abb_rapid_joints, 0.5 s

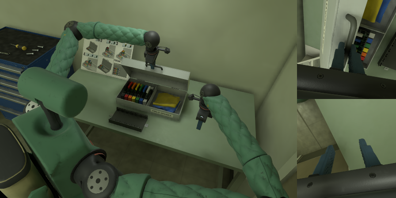R joints 110 62 -98 122 -77 93 132, 636 -294 1033, 0 0 -100, 96 29 0, 50. L joints 114 40 -93 112 95 -97 6, 717 127 1142, 25 12 -96, -87 -41 -28, 10. Torso joints 565. Base. Camera -61 -563 1835, 54 50 -68, 70 -71 3
T_ROB_R: MoveAbsJ [109.8,62.0,-97.6,121.5,-77.3,93.4,132.3], vmax, fine, tool0;
T_ROB_R: g_MoveTo 49.9;
T_ROB_L: MoveAbsJ [113.9,40.4,-92.6,112.1,95.1,-97.0,5.8], vmax, fine, tool0;
T_ROB_L: g_MoveTo 10.0;
Set_torso [565.1];
Set_base [0.0,0.0,0.0];

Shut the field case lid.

T_ROB_L: MoveAbsJ [113.9,39.6,-94.6,121.3,90.3,-95.3,15.0], vmax, fine, tool0;
T_ROB_L: g_MoveTo 8.0;
Set_base [0.0,0.1,0.0];
